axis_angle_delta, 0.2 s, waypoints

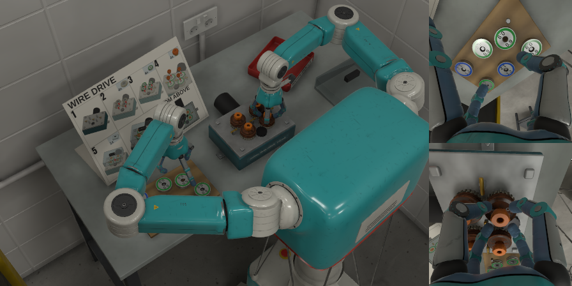R 357 -66 119, 0 0 -100, -66 75 0, 36, tips 0 -25 123, 25 0 123, 0 24 123, -24 0 123. L 388 276 142, 0 0 -100, -9 -100 0, 60, tips 0 37 124, 93 0 111, 0 -36 123, -92 0 112. Base. Camera -376 769 1453, 46 -38 -80, -66 -75 -1

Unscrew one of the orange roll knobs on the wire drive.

right position: 0.0 0.1 0.0; rotation: 0.00 0.03 1.00 2.0; gripper: 2.7; thumb: 0.0 0.4 0.0; index: -0.4 0.0 0.0; middle: 0.0 -0.5 0.0; ring: 0.5 0.0 0.0
left gripper: 6.0; index: 0.3 0.0 -0.3; middle: 0.0 0.0 0.0; ring: -0.4 0.0 -0.4
